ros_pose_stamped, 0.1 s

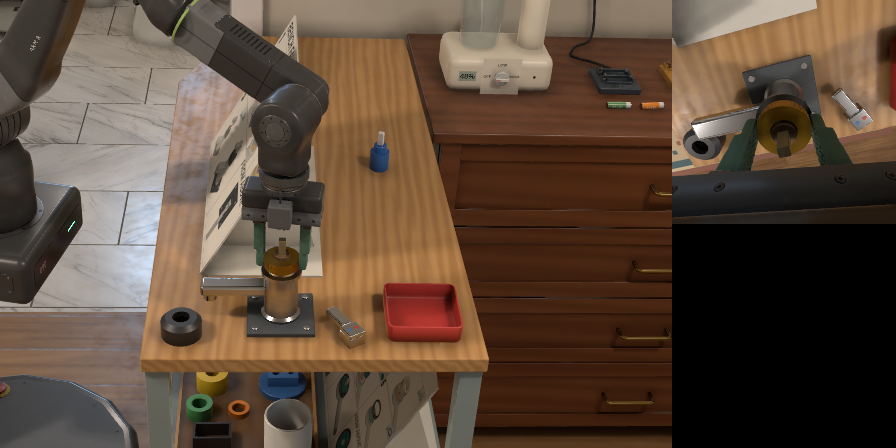R 589 -165 108, 0 0 -100, 100 6 0, 51. Base. Camera 833 -1473 1031, -11 83 -54, 99 16 5
pose: {position: {x: 0.5890, y: -0.1647, z: 0.1080}, orientation: {x: -0.686, y: -0.727, z: -0.001, w: 0.001}}
gripper: {position: 0.0507}
base: {forward: 0.0000, left: 0.0000, turn_left: 0.000}

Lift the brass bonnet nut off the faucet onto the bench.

pose: {position: {x: 0.5888, y: -0.1652, z: 0.1095}, orientation: {x: -0.479, y: -0.878, z: -0.001, w: -0.003}}
gripper: {position: 0.0409}
